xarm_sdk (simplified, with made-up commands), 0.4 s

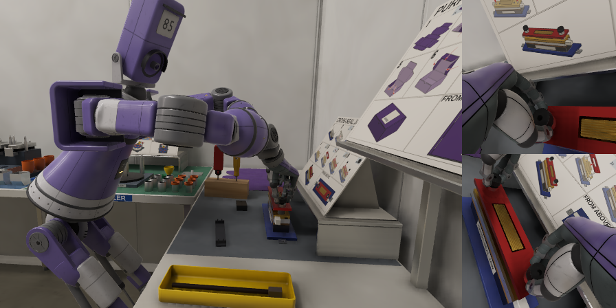R 573 -56 114, 0 0 -100, 77 64 0, 20, tips 15 29 124, 24 64 125, 6 65 126, -10 43 55. L 574 144 114, 0 1 -100, -83 -56 0, 20, tips 16 -28 124, 24 -64 125, 5 -63 125, -10 -42 56. Base. Camera 460 -887 382, -6 99 -16, 100 6 2
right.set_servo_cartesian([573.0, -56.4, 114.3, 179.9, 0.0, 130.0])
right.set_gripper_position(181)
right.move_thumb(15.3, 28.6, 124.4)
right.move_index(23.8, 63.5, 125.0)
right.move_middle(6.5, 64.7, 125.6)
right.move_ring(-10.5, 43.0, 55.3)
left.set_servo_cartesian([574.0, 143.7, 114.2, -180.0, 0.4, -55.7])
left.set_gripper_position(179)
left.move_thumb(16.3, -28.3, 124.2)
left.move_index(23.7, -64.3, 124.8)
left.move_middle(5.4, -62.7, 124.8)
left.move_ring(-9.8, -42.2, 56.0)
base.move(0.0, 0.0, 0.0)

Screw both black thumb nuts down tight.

right.set_servo_cartesian([574.1, -56.8, 114.8, 179.9, 0.0, 86.2])
right.set_gripper_position(48)
right.move_thumb(17.1, 49.4, 117.6)
right.move_index(22.3, 55.0, 122.3)
right.move_middle(5.7, 52.5, 120.5)
left.set_servo_cartesian([574.7, 143.8, 114.3, -180.2, 0.2, -99.1])
left.set_gripper_position(51)
left.move_thumb(16.3, -47.2, 118.2)
left.move_index(22.3, -56.2, 122.9)
left.move_middle(5.9, -56.0, 122.1)
left.move_ring(-9.8, -42.7, 56.0)
base.move(-0.1, 0.0, 0.0)
